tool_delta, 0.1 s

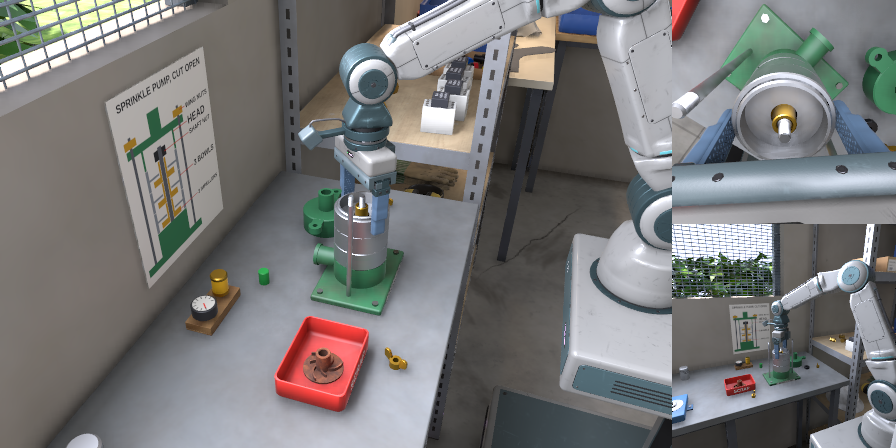R 45 491 760, 0 100 0, -45 0 89, 88. Base. Camera 629, 0 56 83, 100 -1 0

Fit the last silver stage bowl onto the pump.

R500500501500500500520 B500500500
